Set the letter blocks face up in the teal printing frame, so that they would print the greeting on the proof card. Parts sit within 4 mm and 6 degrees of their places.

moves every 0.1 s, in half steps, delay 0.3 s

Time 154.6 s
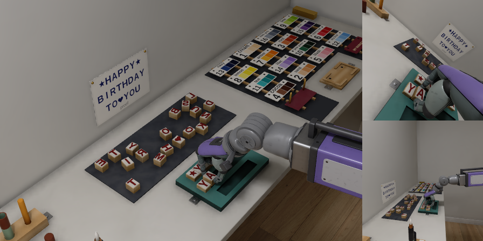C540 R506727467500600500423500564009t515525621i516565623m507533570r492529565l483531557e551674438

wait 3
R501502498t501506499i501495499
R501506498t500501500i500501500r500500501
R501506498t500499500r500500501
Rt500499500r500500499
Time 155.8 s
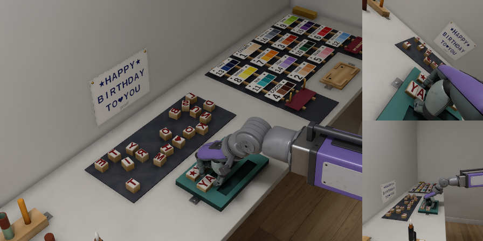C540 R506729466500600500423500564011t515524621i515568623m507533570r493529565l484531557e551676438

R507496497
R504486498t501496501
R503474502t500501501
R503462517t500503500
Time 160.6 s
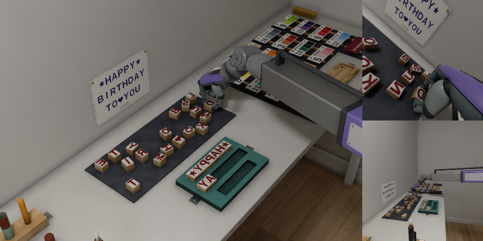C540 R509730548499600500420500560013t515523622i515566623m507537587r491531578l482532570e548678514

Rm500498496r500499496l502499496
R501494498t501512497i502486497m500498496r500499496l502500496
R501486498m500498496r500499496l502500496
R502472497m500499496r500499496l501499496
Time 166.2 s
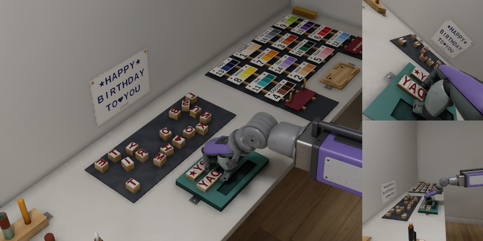C540 R510729470500600500423500564018t516520622i515572623m507534577r492530570l482531562e555676441

R485460517500478500500t500505500m500501503r500501503l500501502
R470468528500462500500t500505500m500501503r500501502l500501502
R459482537500448500500i500499500
R449492542500438500500l501501502
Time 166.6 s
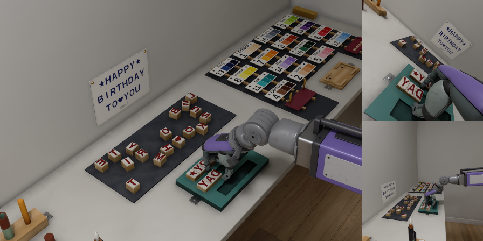C540 R510724471500600500421500561022t515518622i515574623m507535584r492530576l482531569e554671443

R447496546499434502500
R447498546499434502500
R449498547499434502500
R449498547500434500500
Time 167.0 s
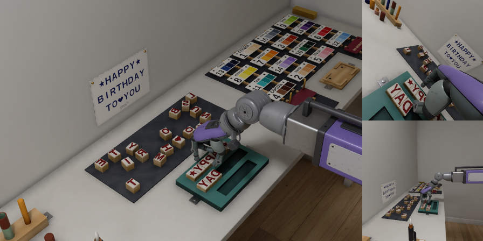C540 R501721478501600500405500530018t515522622i515573623m507536586r492531578l482532570e547670459

R447500546500434500500
R448502544499434502500
R448502544499434502500
R453506540499442502500
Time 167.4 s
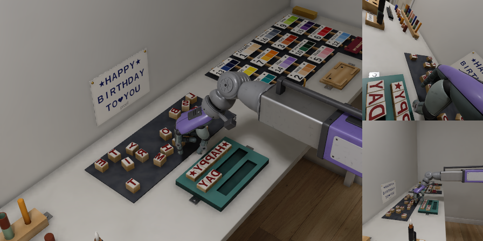C540 R491721487500600500401500487018t515522622i515573623m507536586r492531578l482533570e534670479

R461508533500452500500
R475510524500466500500
R485508514502478501500
R495504506
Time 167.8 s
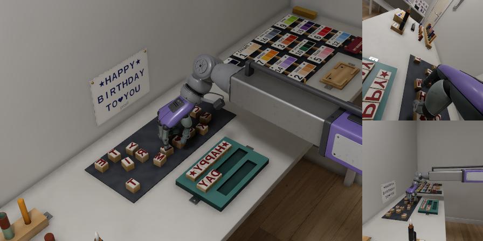C540 R481722495500600499415500448018t515522622i515573623m507536586r492531578l482533570e519671497

R499500502500496500500
hold
hold
R503510500
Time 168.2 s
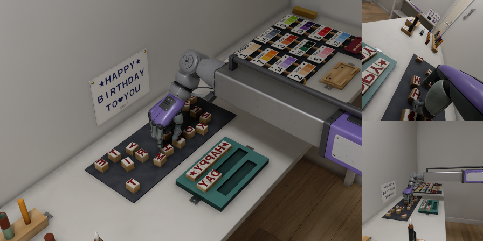C540 R478724498500600500422500437018t515522622i515573623m507536586r492531578l482533570e515672500

R503524500
R503530500
R503524500
R503514500
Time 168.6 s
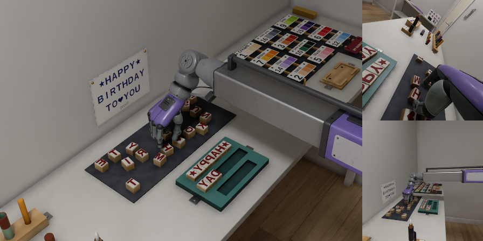C540 R478725497500600500423500437018t515522622i515573623m507536586r492531578l482533570e515674501

hold
hold
hold
Rt500504500i500496500
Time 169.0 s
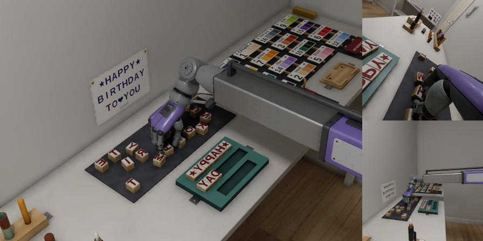C540 R478730497500600500423500437018t515522622i515573623m507536586r492531578l482533570e515678501

Rt500505500i500495500
Rt500505500i500494500
Rt500505500i501493500
Rt500502499i500497499
Rt501507498i501493499m500499499r500500498l500500499
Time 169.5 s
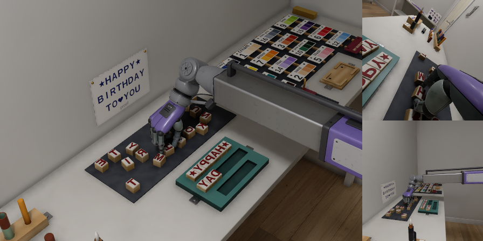C540 R478730498500600500423500437012t515525622i515569623m507536586r492531578l482533570e515678501

Rt501512496i501489498m500498496r500499496l501499496
Rt501513496i502487498
R503492500t501513496m500498496r500499496l502499496
R503484500m500498496r500499496l502500496
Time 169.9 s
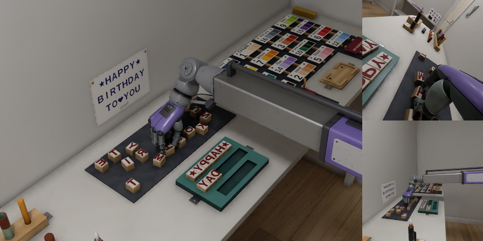C540 R478730498500600500423500437010t515526622i515567623m507535585r492531577l482532569e515678501

R504470498500502500500m500499496r500499496l501500496
R507454497500506500500m500499496r500499496l501499496
R520448490500520500500m500499496r500499496l500499496
R538456478500538500500m500499496r500499496l500500496
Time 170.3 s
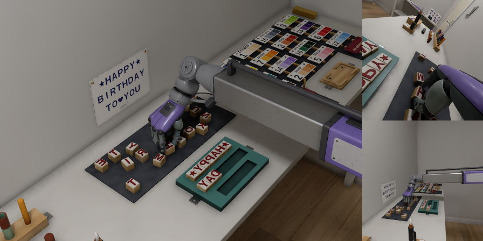C540 R478727497500600500422500437008t515526622i516566623m507533580r492530573l484531563e515675500

R555474468500556500500m500499496r500499496l500500497
R561486463500564500500m500499496r500499496l500500498
R565492461500568500500
R564496463502568501500m500500497r500500497l501500499
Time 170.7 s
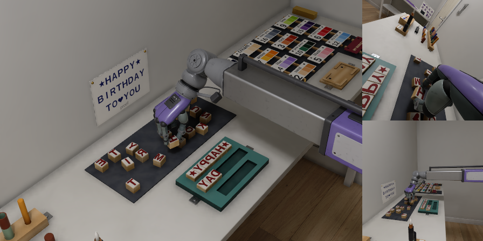C540 R484720494500600500411500455008t515526622i516566623m507532575r492529568l483531559e525669492

R567498462502568501500
R565498461500568500500
R565498461500568500500
R565500461500570500500
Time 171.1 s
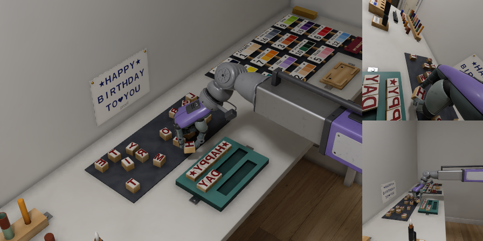C540 R496719487500600500400500500008t515526622i516566623m507532571r492528565l483531557e542668473

R561504463500566500500
R553508467500558500500
R542510476500546500500
R530512482501532498500
